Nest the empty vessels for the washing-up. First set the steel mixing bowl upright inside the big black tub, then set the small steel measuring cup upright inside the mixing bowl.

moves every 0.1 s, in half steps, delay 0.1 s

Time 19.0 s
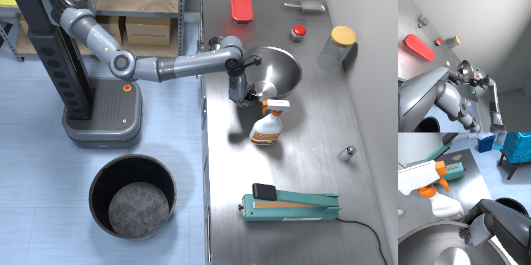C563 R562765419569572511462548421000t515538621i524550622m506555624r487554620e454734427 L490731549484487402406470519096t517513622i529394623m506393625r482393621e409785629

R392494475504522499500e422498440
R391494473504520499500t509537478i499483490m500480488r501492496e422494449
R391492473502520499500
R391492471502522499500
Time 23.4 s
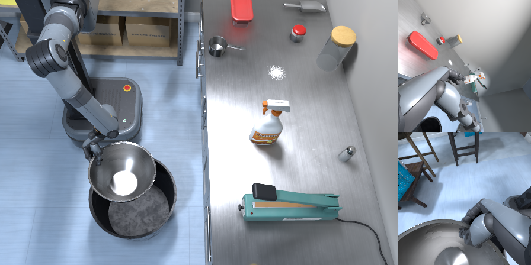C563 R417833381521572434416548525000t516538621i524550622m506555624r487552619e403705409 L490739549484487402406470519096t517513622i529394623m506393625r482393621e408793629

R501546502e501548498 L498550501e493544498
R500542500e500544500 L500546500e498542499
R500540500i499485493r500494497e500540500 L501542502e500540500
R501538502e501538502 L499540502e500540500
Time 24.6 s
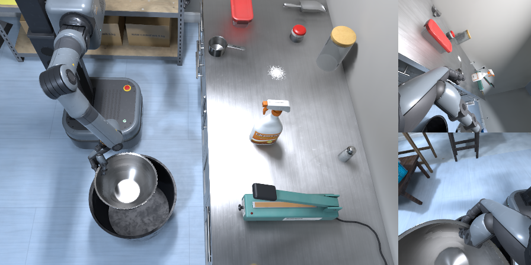C563 R417861381521572434416548525000t516538621i524551622m506555624r487552619e403734409 L490768549484487402406470519096t517513622i529394623m506393625r482393621e407820629

R500538500e501538502 L500540500e500540500
R500538500e500540500 L500542500e498540501
R498538501e501538502 L499540502e500540500
R501536502e502536501 L499538502e502540499
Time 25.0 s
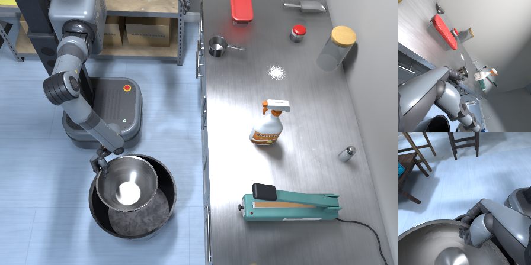C563 R417870380521572434416548525000t516538621i524550622m506555624r487552619e403743409 L490777549484487402406470519096t517513622i529394623m506393625r482393621e407829629

R501536502e501536502 L500538500e502540499
R500536500e501536502 L500538500e502540499
R500536500e501536502 L500538500e501540502
R500540500e500540500 L499542502e498540501
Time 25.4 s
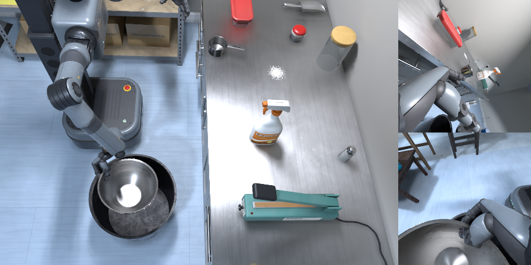C563 R417877381521572434416548525000t516538621i524550622m506555624r487552619e403751409 L490784549484487402406470519096t517513622i529394623m506393625r482393621e408838628

R500538500e500540500 L499542502e498540501
R498536501e501536502 L500538500e502540499
R501534502e502534501 L500536500e502540501
R501538502e502538501 L500540500e500540500
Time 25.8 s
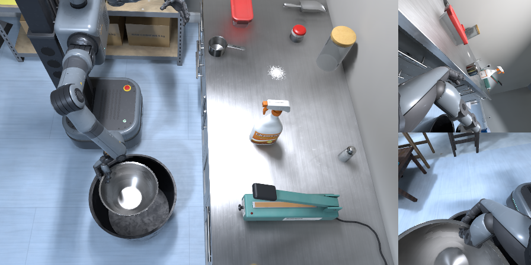C563 R417887380521572434416548525000t516538621i524550622m506555624r487552619e403760409 L490794549484487402406470519096t517513622i529394623m506393625r482393621e407847629

R500538500e500538500 L501540502e500540500
R500538500e500538500 L501540502e500540500
R500538500e500538500 L498540501e498540501
R498536501e501536502 L498538501e500540500
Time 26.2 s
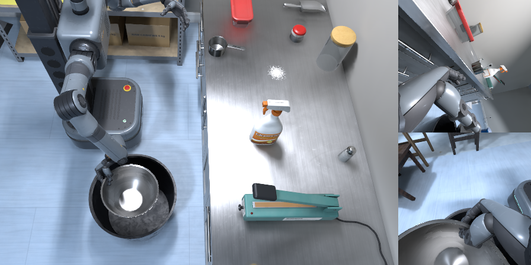C563 R417895381521572434416548525000t516538621i524550622m506555624r487552619e403769409 L490802549484487402406470519096t517513622i529394623m506393625r482393621e408855629

R500538500i499486493m500478485r500495497e501538502 L500540500e500540500
R501538502e501538502 L501540502e500540500
R501538502e500538500 L501540502e500540500
R500534500e501536502 L498538501e501538502
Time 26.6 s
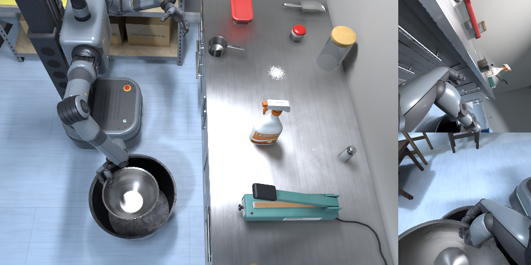C563 R417905381521572434416548525000t516538621i524550622m506555624r487552618e403778409 L490812549484487402406470519096t517513622i529394623m506393625r482393621e407864628

R500536500e501536502 L498540501e500540500
R500538500e501538502 L500540500e500540500
R500538500e500538500 L501540502e500540500
R500536500r500496498e501536502 L500538500e502538499
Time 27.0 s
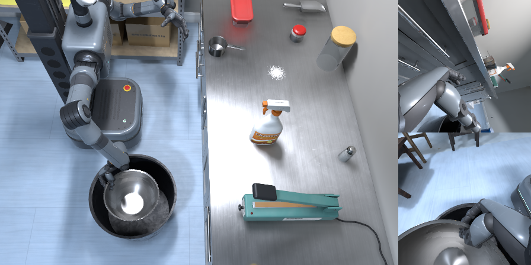C563 R417913381521572434416548525000t516538621i524550622m506555624r487552618e403787409 L490820549484487402406470519096t517513622i529394623m506393625r482393621e407873629

R501534502e501534502 L500536500e502538501
R501530502e501530504 L500532500e505538503
R500522500e502522508 L499524502e507534504
R500516500e501518504 L499518502e505524503
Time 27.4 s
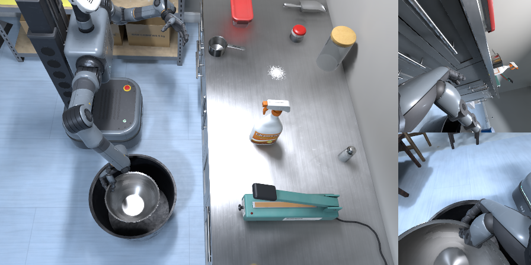C563 R417922381521572434416548525000t516538621i524550622m506555624r487552618e403795409 L490828549484487402406470519096t517513622i529394623m506393625r482393621e408882629

R500510500e500512500 L500512500e502512499
R500504500t509536479m500477484e502506499 L500506500e499506498
Le498502501
hold
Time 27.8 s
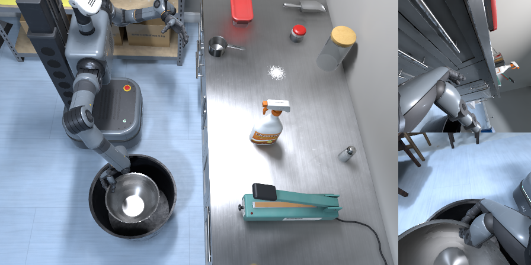C563 R417924381521572434416548525000t517538621i524550622m506554624r487552618e403797410 L490830549484487402406470519096t517513622i529394623m506393625r482393621e409885629

hold
R501520504501500496500
R500542506502500493500
R501562510504500493500
